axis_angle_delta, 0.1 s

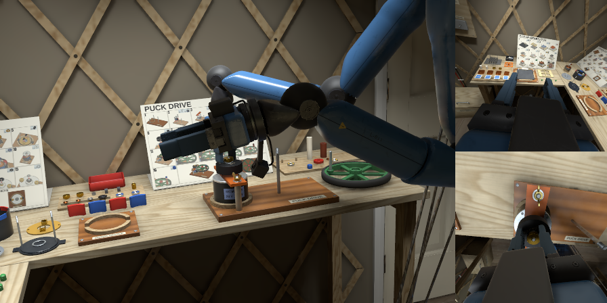R 609 -187 151, 0 0 -100, -61 -79 0, 32. L 482 401 344, 89 41 -20, 42 -91 -1, 56. Base. Camera 133 1077 531, 34 -91 -26, -94 -33 -7

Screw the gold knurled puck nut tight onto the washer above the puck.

right position: -1.7 1.6 0.1; rotation: 0.61 -0.77 0.20 0.1; gripper: 3.2
left position: 0.0 0.1 0.0; rotation: -0.95 -0.31 -0.09 0.1
